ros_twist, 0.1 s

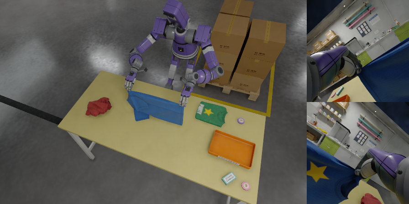R 693 -210 252, 56 0 -83, 83 0 56, 0, tips 15 45 122, 16 59 126, 5 57 125, -13 52 122. L 692 213 252, 57 0 -82, -82 0 -57, 0, tips 16 -45 121, 24 -57 125, 4 -56 125, -12 -51 122. Base. Camera 1530 400 1432, -53 -27 -80, -38 92 -5

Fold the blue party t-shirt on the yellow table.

right_twist: {linear: {x: -0.086, y: -0.003, z: -0.079}, angular: {x: -0.03, y: 0.07, z: 0.00}}
right_gripper: {position: 0.000}
right_thumb: {thumb_x: 0.000, thumb_y: 0.000, thumb_z: 0.000}
right_index: {index_x: 0.000, index_y: 0.000, index_z: 0.000}
right_middle: {middle_x: 0.000, middle_y: 0.000, middle_z: 0.000}
right_ring: {ring_x: 0.000, ring_y: 0.000, ring_z: 0.000}
left_twist: {linear: {x: -0.087, y: 0.000, z: -0.081}, angular: {x: 0.00, y: 0.07, z: 0.00}}
left_gripper: {position: 0.000}
left_thumb: {thumb_x: 0.000, thumb_y: 0.000, thumb_z: 0.000}
left_index: {index_x: 0.000, index_y: 0.000, index_z: 0.000}
left_middle: {middle_x: 0.000, middle_y: 0.000, middle_z: 0.000}
left_ring: {ring_x: 0.000, ring_y: 0.000, ring_z: 0.000}
cmd_vel: {linear: {x: 0.000, y: 0.000}, angular: {z: 0.00}}
